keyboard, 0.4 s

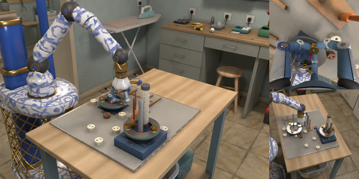R -55 648 1156, 2 100 7, -54 7 -84, 20, tips 0 -18 131, 17 5 131, -15 11 131. Base. Camera 1538, 1 45 90, 100 -1 0

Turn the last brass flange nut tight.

> a1 r1 x15 thumb 0 -15 10 index 24 0 17 middle -14 19 16
